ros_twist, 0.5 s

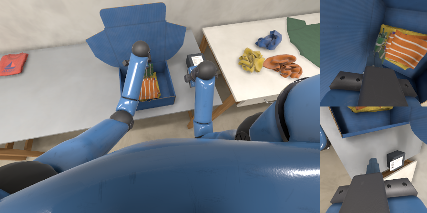R 475 -254 986, 44 0 -90, 90 0 44, 0. L 643 -22 979, 44 0 -90, -90 1 -44, 3. Base. Camera 89 -12 1594, 39 -8 -92, -20 -98 0

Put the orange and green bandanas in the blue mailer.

right_twist: {linear: {x: 0.000, y: 0.000, z: 0.000}, angular: {x: 0.00, y: 0.00, z: 0.00}}
right_gripper: {position: 0.001}
left_twist: {linear: {x: -0.084, y: 0.000, z: -0.042}, angular: {x: 0.00, y: 0.20, z: 0.00}}
left_gripper: {position: 0.003}
cmd_vel: {linear: {x: 0.000, y: 0.000}, angular: {z: 0.000}}
